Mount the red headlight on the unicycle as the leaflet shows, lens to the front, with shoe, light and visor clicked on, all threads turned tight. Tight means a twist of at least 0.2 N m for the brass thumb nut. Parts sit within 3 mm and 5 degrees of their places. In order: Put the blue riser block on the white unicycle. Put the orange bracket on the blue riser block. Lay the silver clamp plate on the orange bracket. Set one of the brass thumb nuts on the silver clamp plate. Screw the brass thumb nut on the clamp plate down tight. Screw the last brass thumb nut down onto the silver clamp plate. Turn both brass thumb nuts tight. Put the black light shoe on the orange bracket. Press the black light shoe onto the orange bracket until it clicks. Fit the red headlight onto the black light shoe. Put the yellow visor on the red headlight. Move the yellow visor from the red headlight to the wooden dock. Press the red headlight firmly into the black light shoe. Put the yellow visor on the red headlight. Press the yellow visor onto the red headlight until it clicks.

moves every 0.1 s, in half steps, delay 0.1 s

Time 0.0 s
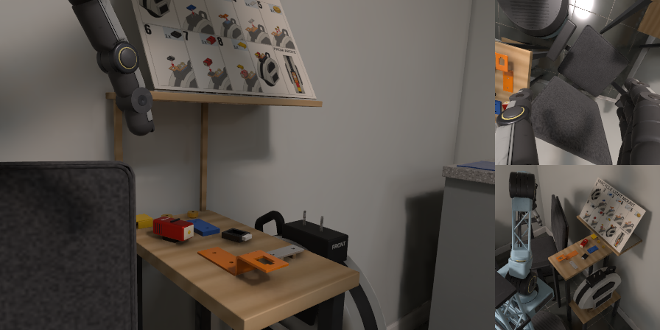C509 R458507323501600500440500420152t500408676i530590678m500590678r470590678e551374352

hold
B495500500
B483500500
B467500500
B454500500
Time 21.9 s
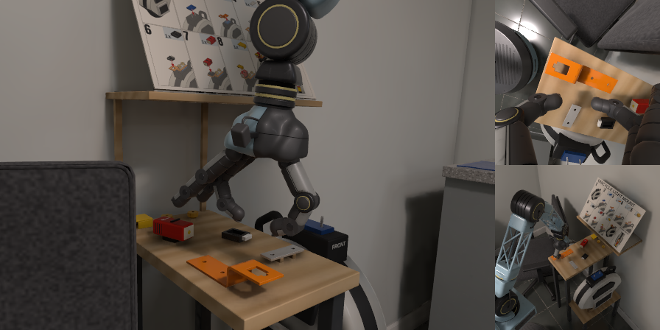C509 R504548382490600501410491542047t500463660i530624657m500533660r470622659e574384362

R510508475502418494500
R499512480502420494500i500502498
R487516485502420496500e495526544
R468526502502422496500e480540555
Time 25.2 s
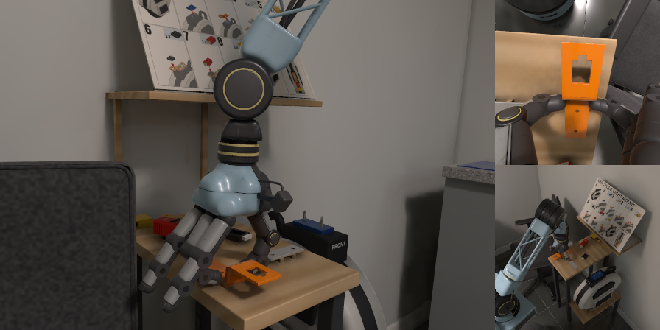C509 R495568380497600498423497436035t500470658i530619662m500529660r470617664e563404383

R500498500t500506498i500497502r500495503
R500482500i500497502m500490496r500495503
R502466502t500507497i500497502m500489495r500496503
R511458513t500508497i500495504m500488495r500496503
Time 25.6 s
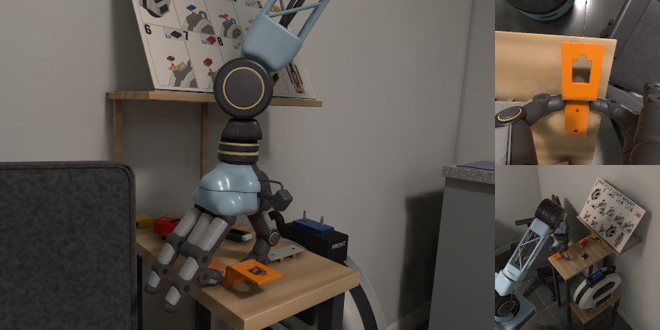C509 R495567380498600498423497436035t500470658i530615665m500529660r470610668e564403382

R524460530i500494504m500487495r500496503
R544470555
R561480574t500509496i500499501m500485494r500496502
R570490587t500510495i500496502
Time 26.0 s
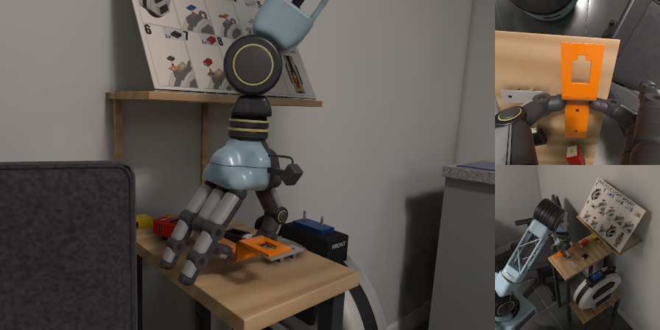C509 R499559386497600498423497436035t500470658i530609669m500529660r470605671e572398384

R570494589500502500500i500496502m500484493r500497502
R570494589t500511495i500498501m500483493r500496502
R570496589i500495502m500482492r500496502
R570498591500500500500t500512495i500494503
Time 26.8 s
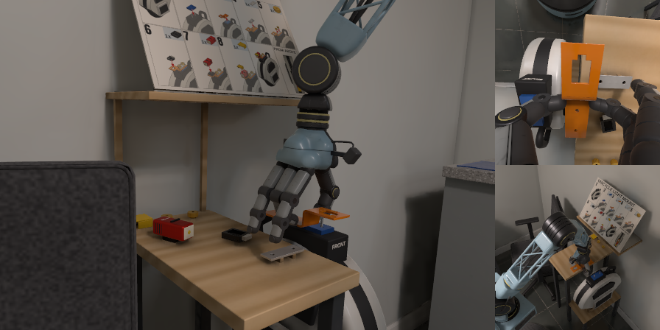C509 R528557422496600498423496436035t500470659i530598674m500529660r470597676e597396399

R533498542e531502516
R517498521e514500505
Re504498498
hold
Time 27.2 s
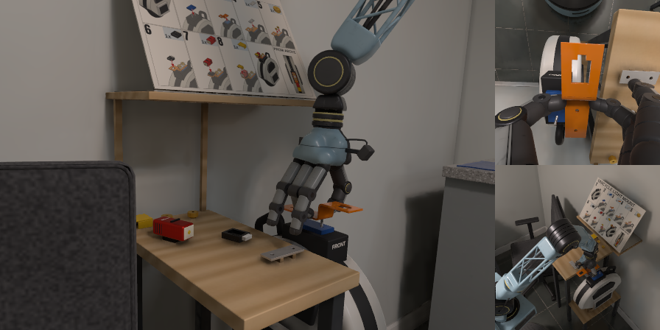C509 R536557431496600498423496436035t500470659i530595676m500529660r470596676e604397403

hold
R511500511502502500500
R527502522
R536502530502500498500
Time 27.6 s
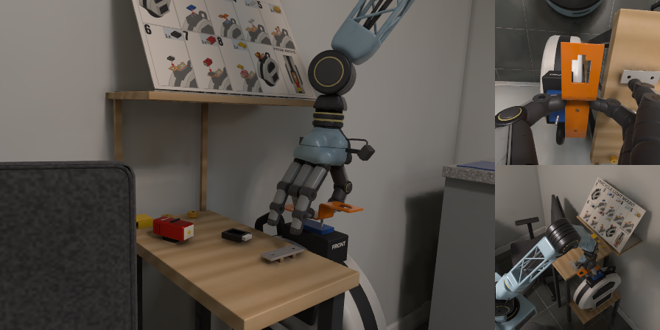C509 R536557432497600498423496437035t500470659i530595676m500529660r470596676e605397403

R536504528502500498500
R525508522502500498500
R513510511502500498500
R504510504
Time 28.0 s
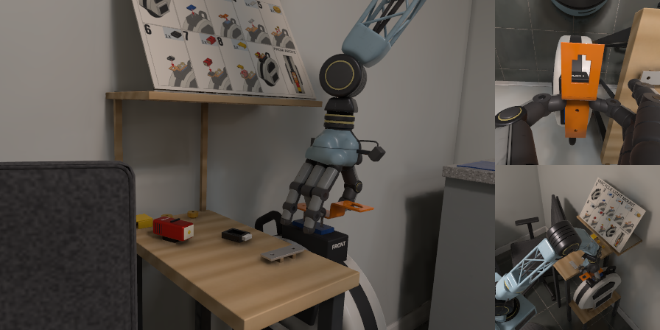C509 R543558437497600499423498437035t500470659i530595676m500529660r470596676e608397404

R500510500
R502510500
R500510500
hold
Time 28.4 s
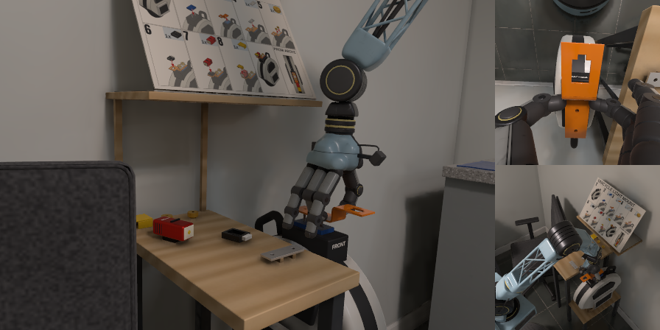C509 R544560438498600500423499437035t500470659i530595676m500529660r470596676e607398405

hold
hold
R500512500
R502522500
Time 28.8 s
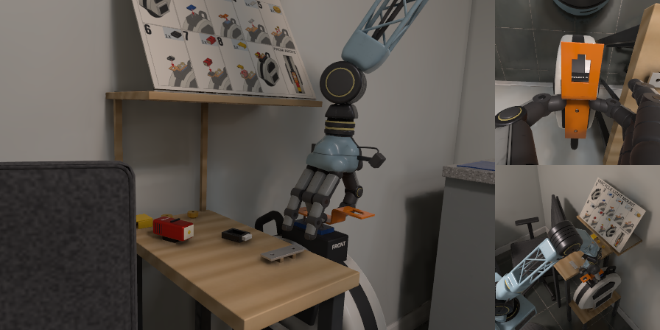C509 R544561438498600500423499437035t500470659i530595676m500529660r470596676e606398405

R502526500
R502518500
hold
hold
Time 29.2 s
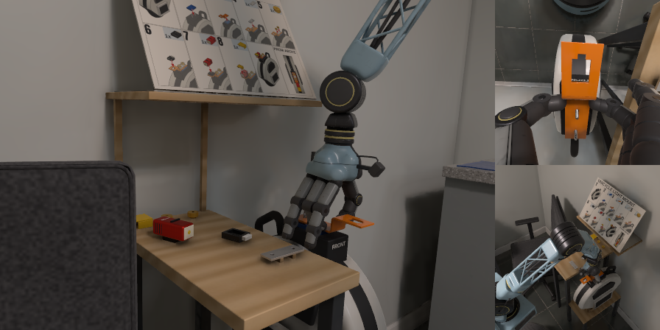C509 R544565438498600500423498437035t500470659i530595676m500529660r470596676e604401407

R500500498
hold
Rt500509496m500486495r500499500
Rt500503499m500495499
Rt500499500m500501500r500501500
R498500498r500501500
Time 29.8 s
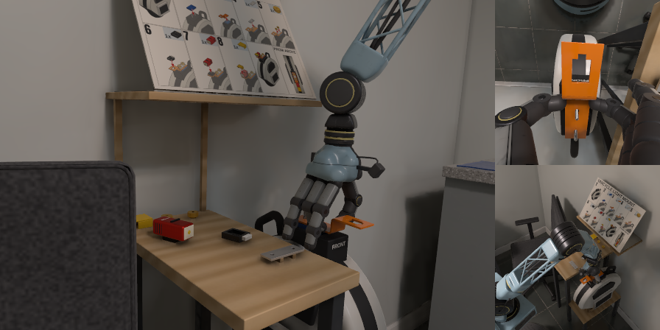C509 R544565438498600500423499437035t500470659i530595676m500529661r470595676e604401407

Rt500499500m500502500
Rt500498500m500502500
Rt500496500m500504500
Rt500493500i500510495m500506501r500509495
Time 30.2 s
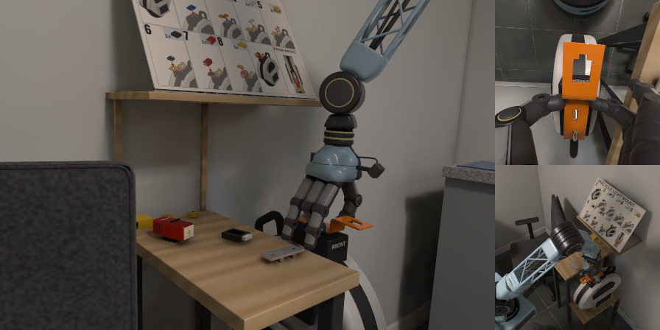C509 R544565438498600500423499437038t500469659i530595676m500530661r470596676e604401407

Ri500516491m500504500r500517490
Rt500497500i500517490m500502500r500517490
R502496500i500515490r500516489
R502480500i500511492r500513490
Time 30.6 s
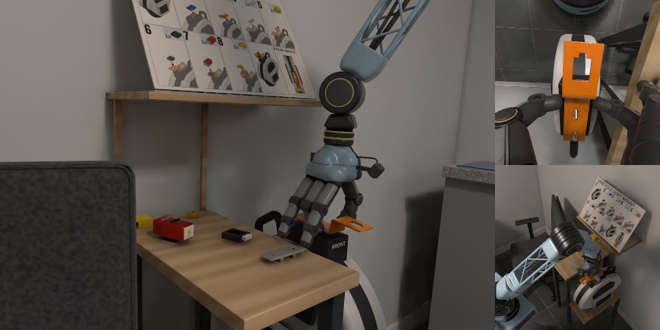C509 R544565438498600500423499437048t500463659i530609668m500535661r470611668e604401407

R500462500500496500500t500501499i500511492m500498499r500510492
R490452497500486500500t500504499m500495499r500506495
R478454493498472500500
R465468480498452500500m500496500
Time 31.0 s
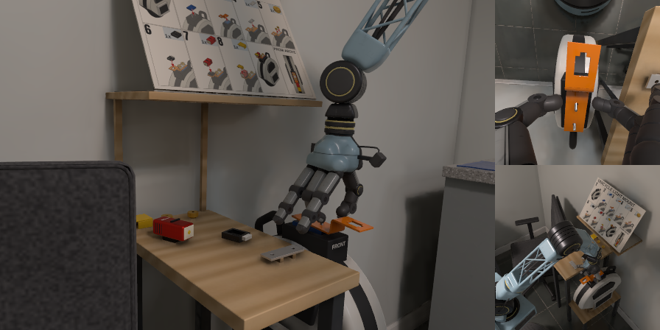C509 R543559437498600500425499434045t500464658i530624657m500533660r470624657e607398405

R456480463498436500500t500504500
R453492449500428500500t500504500i500499501m500496499r500499501
R454500443498426500500t500502500i500500499m500499500r500499500
R456504439498426500500t500502500i500499500m500496499
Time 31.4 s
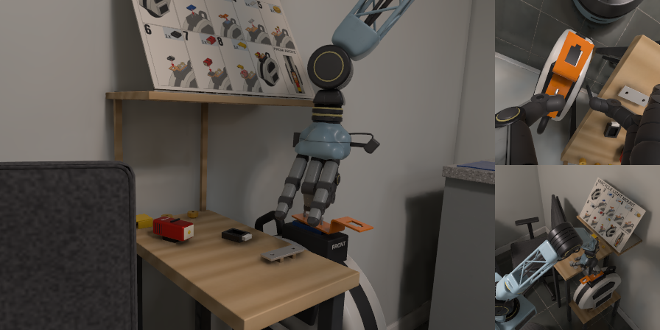C509 R535554431498600499458498409037t500469658i530625657m500529660r470625657e608398405

R456506439498428500500t500500501i500502498m500501500r500502498
R456506437498428500500t500500501
R456506437498426500500t500499500m500502501e483528521
R458506437498426500500e479528521
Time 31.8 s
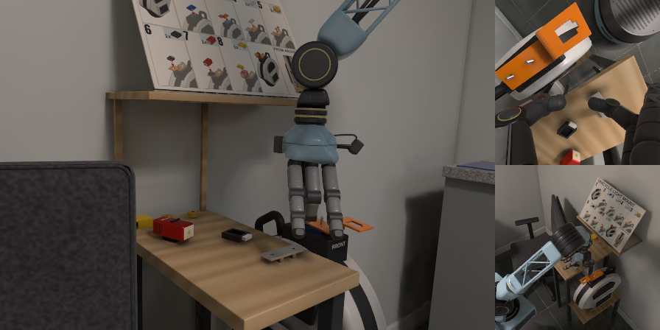C509 R526555418500600497510497401035t500469658i530622660m500528659r470622660e605402408

R460506439498430498500t500500499e475528518
R465506450500444498500e475524512
R474506464500460500500e481518509
R487502481498478500500
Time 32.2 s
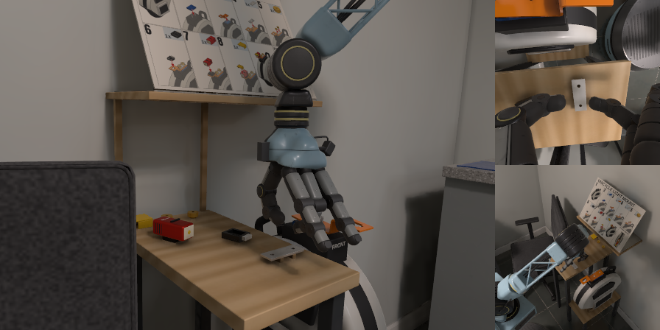C509 R518556406503600497556496417036t500469658i530623658m500529660r470623658e600407412

R497500492
hold
hold
R500514500
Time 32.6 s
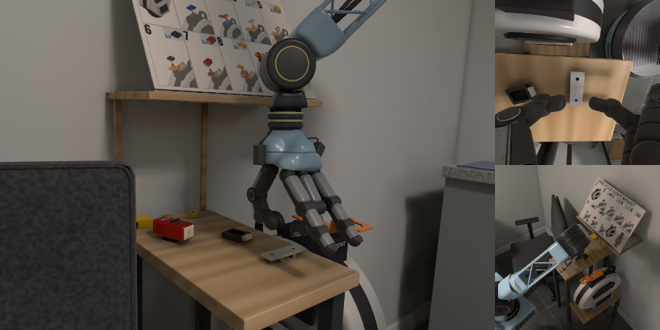C509 R516557404503600496564495423036t500469658i530623658m500529660r470623658e599409413

R500530500
R500538500500502500500
R500532500
R502528498
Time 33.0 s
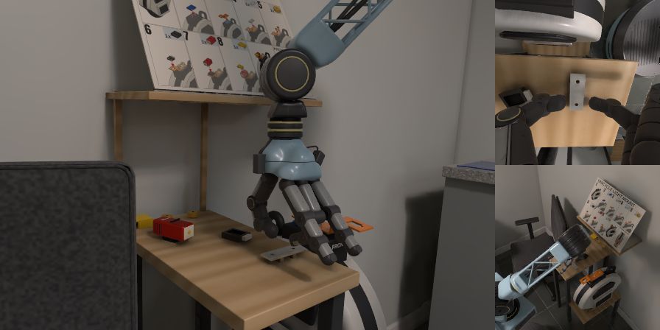C509 R516561404503600496563495423036t500469658i530623658m500529660r470623658e597411414

R500524498
R500516498
hold
hold
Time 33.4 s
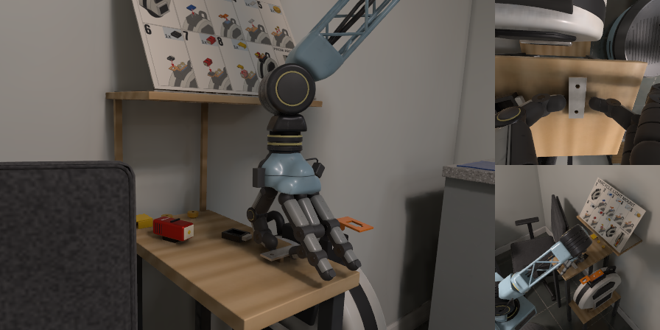C509 R516566403503600496563495422036t500469658i530623658m500529660r470623658e594414415

Rt500502500i500501499m500498500r500502498
Rt500505500m500494500
Rt500508500m500491500
Rt500510500i500502498m500495500r500502498
Rm500495500
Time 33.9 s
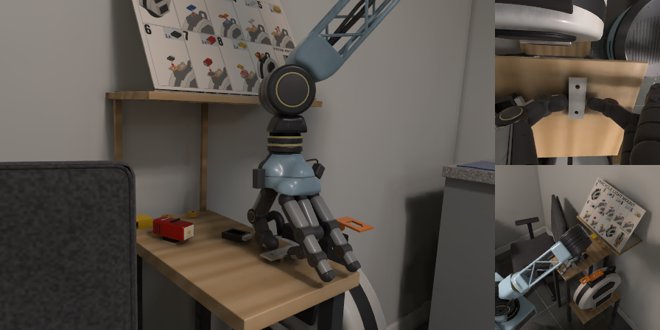C509 R516566403503600496563495422027t500473658i530622659m500524660r470622659e594414415

Rt500496500m500498499
Rt500497499i500501499m500494497r500501499
Ri500498501m500493497r500498501
Rt500502498i500497503r500497503
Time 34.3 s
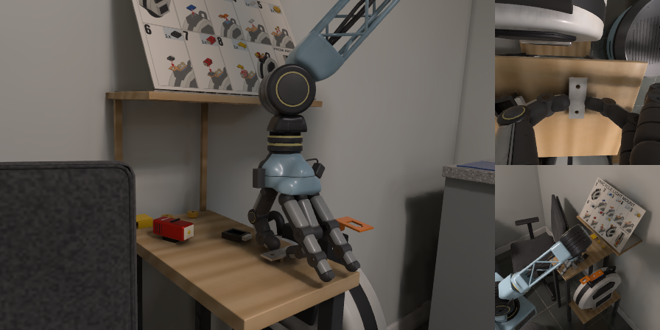C509 R516566403503600496563495422022t500475658i530621660m500521660r470621660e594414415

Rt500503499i500497502r500497502
Rt500504499i500499501m500497500r500499501
Ri500498501r500498501
Ri500497502r500496502
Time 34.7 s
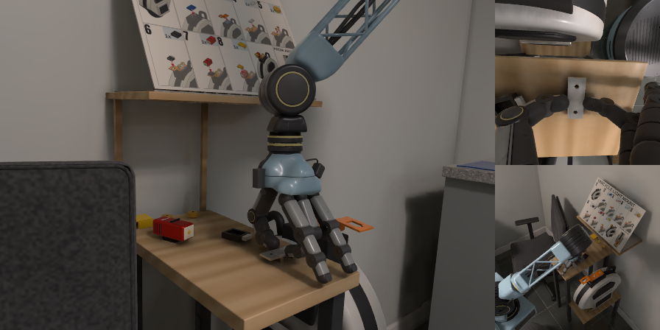C509 R516566404503600496563495422021t500475657i530617664m500519659r470617664e594414415

R502498500m500496499r500497502
R502482500i500496503r500495503
R502466502500504500500i500496503m500495499r500495503
R505460516500522500500
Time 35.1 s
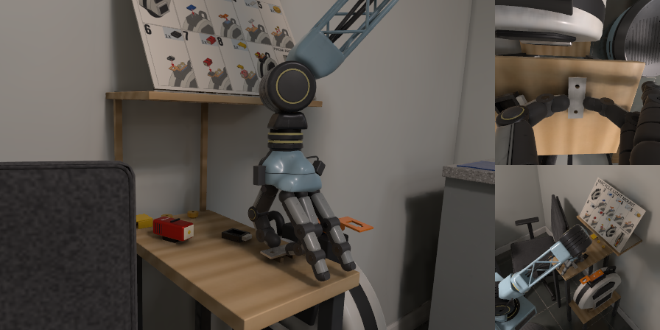C509 R516564404503600496563495422020t500475657i530612667m500519660r470611667e595413415

R510466531500546500500t500504498i500497502m500493497r500495503
R517476551500566500500t500505498i500497502m500492496r500493504
R522484566500578500500t500506498i500495503m500491496r500493504
R527492574500582502500i500495503r500492504
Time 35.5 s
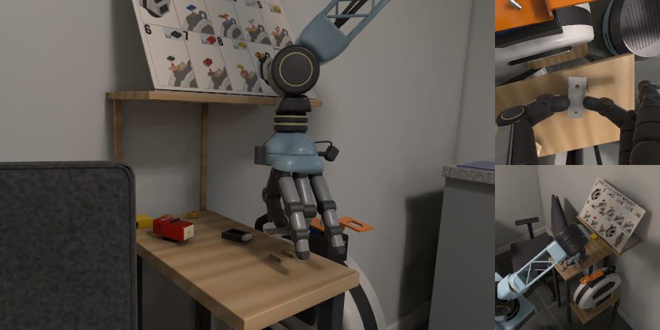C509 R519558411502600495532495405020t500476657i530609670m500519661r470604671e599407411

R527494576500582502500t500505498i500495503r500493504e522488497
R527496576500582500500i500495503
R527496578500582500500
R529498576500582500500
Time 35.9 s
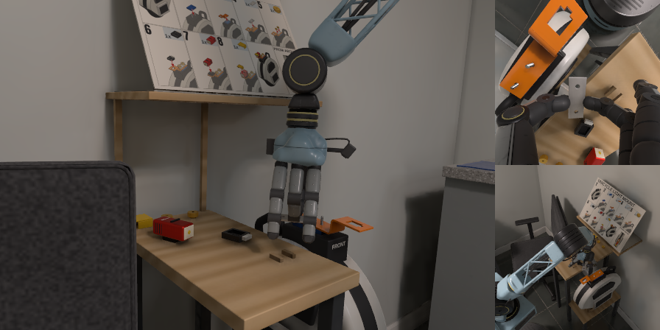C509 R524557427498600495473495404019t500476657i530602673m500519661r470597675e603404410

R529496574500580502500i500498501m500490495r500498501
R526498562500568502500
R521500547502552500500
R512500525502528498500
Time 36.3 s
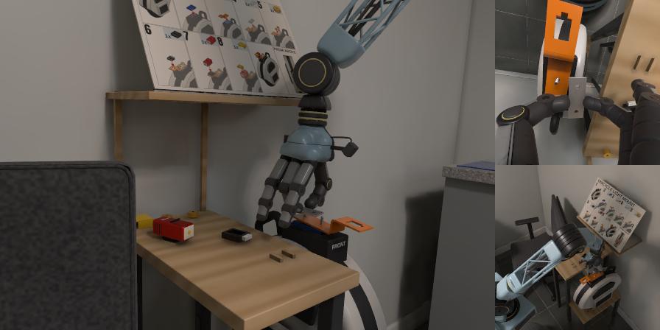C509 R530556441495600496428494431019t500476657i530600674m500519661r470595676e605403409

hold
R500498500500500500500
hold
hold
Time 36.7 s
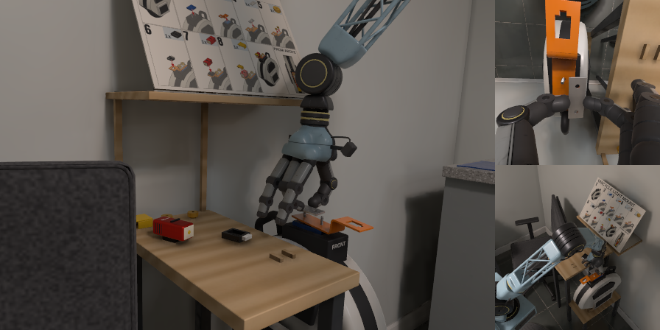C509 R531556443496600497423495437019t500476657i530600674m500519661r470595676e604402409

R513504511500500506500
R526506524497500510500
R530510526495500510500
R519512517495500508500
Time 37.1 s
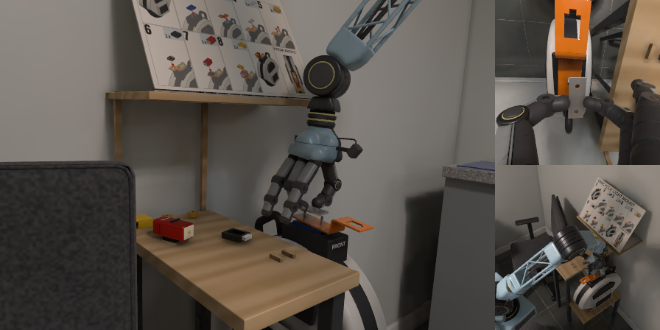C509 R534557446491600496423491437019t500476657i530600674m500519661r470595676e608403410

R506514506
R502512502
R500510500
R500510498
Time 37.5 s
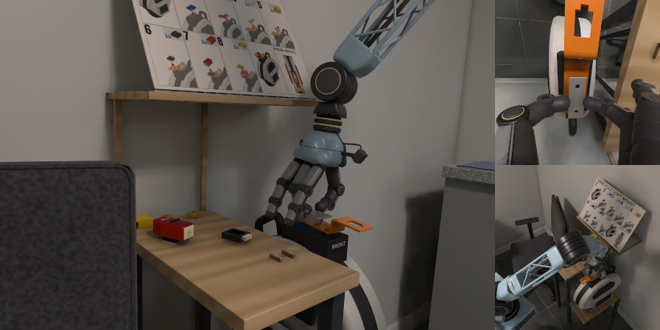C509 R535560447489599495423488437019t500476657i530600674m500519661r470595676e612405414

hold
hold
hold
R500508500
R500518500
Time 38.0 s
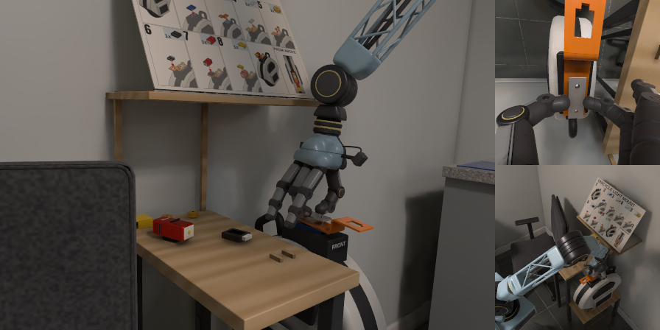C509 R536561447489599495423488437019t500476657i530600674m500519661r470595676e612406414

R500520500
R500514500
R502506500
hold
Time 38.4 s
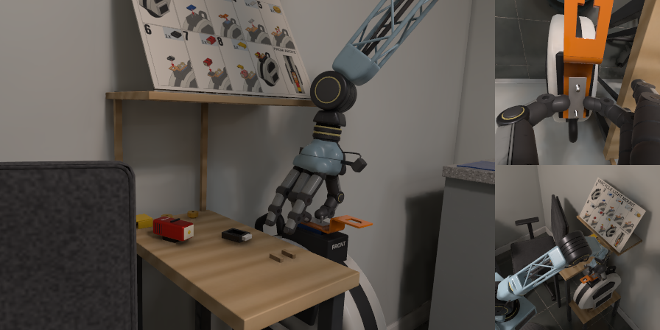C509 R536564447489599495423488437019t500476657i530600674m500519661r470595676e610408415

hold
R500502500t500502499m500495497
R498500498t500500501m500499500
Rt500499500m500501500
Rt500499500
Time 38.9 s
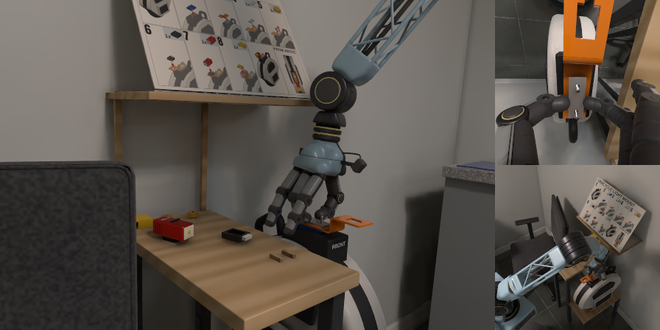C509 R535564447489599495423488437020t500476658i530600674m500519661r470595676e610408415

Rt500499500m500502500
Rt500498500m500502500
Rt500494500i500502499m500506500r500502499
Rt500490500i500513492m500509499r500515492
Rt500490501i500518488m500507499r500522487
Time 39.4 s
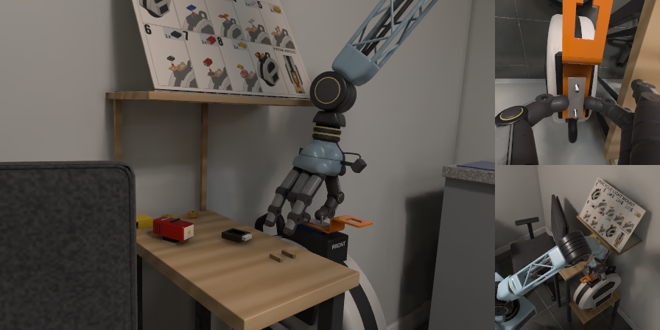C509 R535564447489599495423488437025t500474657i530600674m500522661r470595676e610408415

Ri500517487r500521486
Rt500495501i500511491r500514490
Ri500508494r500509493
Rt500502501r500505496
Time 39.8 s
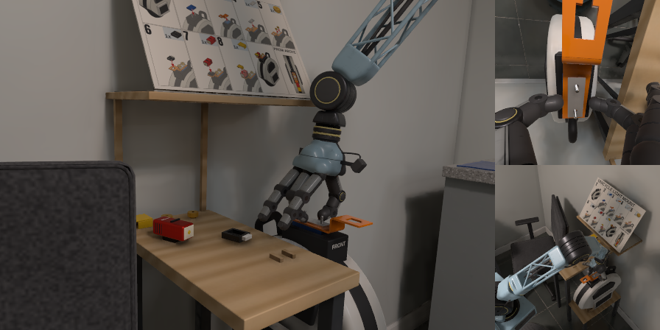C509 R535564447489599495423488437041t500465658i530619661m500529660r470619662e610408415

R502490500t500505500r500502498
R504472502i500501499
R508458497t500497500m500506500r500501499
R517454485502500498500r500503497
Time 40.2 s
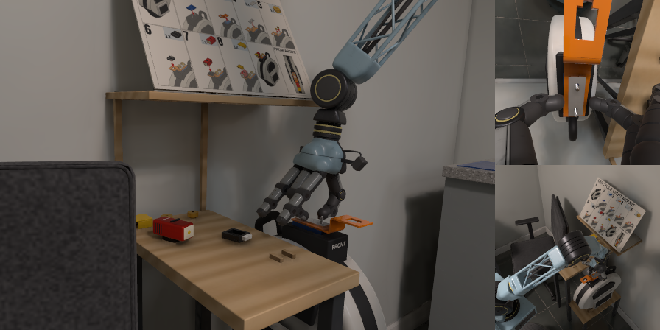C509 R536562447489599495423488437038t500467658i530624657m500529660r470622659e611406414

R528460466502500494500t500496501
R546466441503500492500
R557476424503500490500r500504496
R559486422505500490500
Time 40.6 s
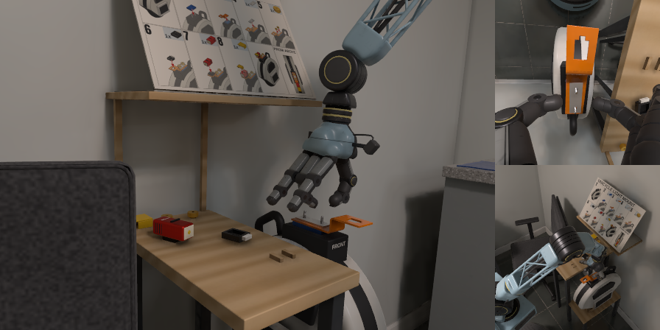C509 R542554440492600496423491437048t500463659i530625657m500535661r470622660e614397406

R551496433503500490500
R537502450
R524504472500500496500
R511502489
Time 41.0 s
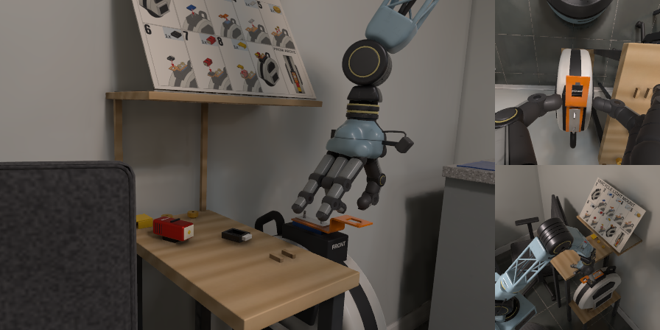C509 R552552427497600499422497437048t500463659i530625657m500535661r470622659e613388396

R502502496
hold
hold
R500512502
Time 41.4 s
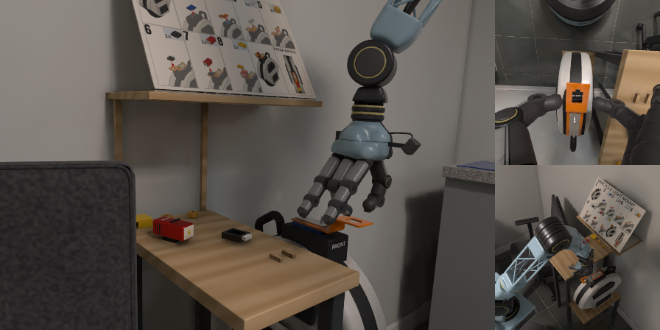C509 R554553425498600499423498437048t500463659i530625657m500535661r470622659e613387395

R502524502498502498500
R504530502
R504526502e493518520
R504516502
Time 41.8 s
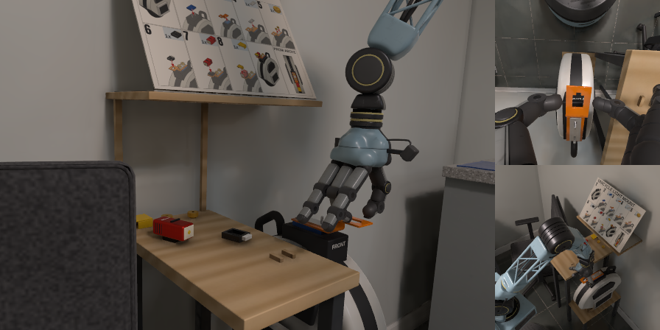C509 R554556425499600498422498437048t500463659i530625657m500535661r470622659e611390397

hold
R500500500
Rt500501499m500498500r500503497
Rt500504499m500495500
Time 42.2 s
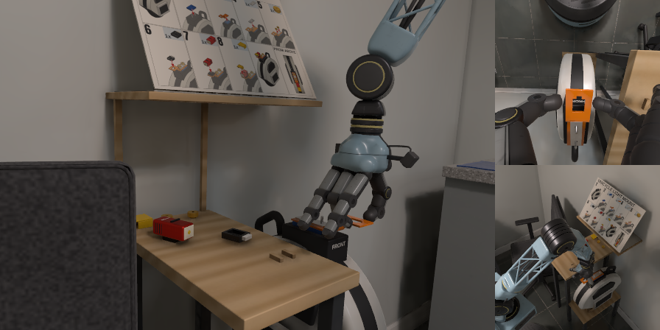C509 R554559426499600498422498437048t500463659i530625657m500535661r470622659e611391399

hold
Rm500495500r500503497
Rt500503500m500496500
Rm500498499
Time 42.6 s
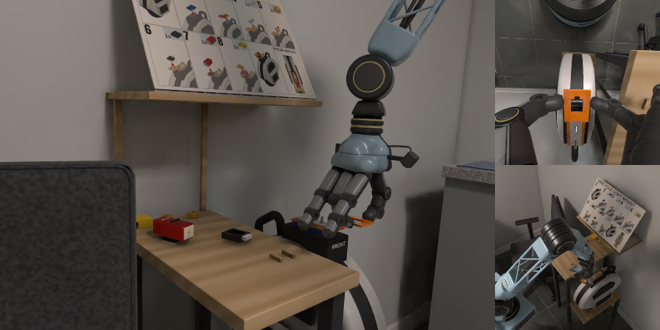C509 R554559426499600498422498437040t500466658i530625657m500530661r470621660e610391399

Rt500504499i500497503m500496498r500502498
Rt500506498i500493506m500493497r500498502
Ri500493506m500492497r500494505
Rt500506498i500492506m500492497r500493506
Ri500492506r500492506
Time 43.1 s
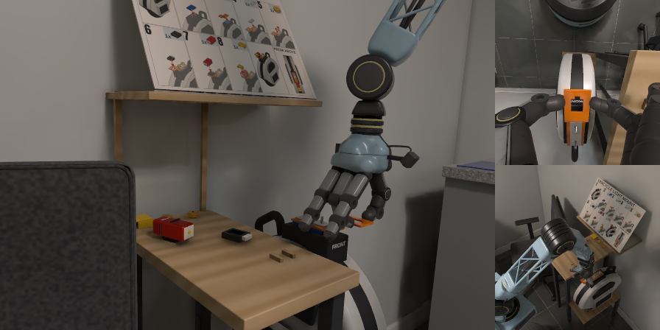C509 R554559426499600498422498437038t500468658i530619662m500529660r470618663e610391399

Ri500492506m500492497r500494504
Ri500492505r500495503
Rt500504499i500492505m500494498
Rt500503499i500496503m500495498r500498501
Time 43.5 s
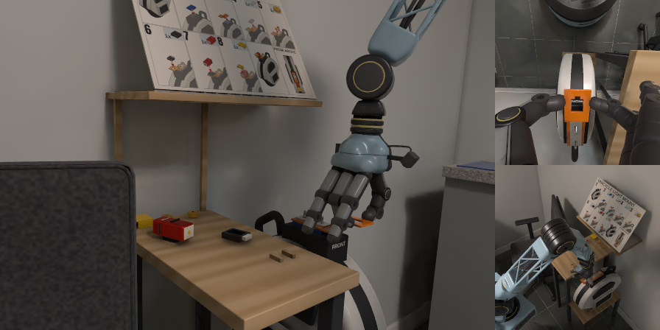C509 R554559426499600498422498437037t500468658i530610669m500529660r470609669e610391399

R500500502i500497501
Ri500501499
hold
hold
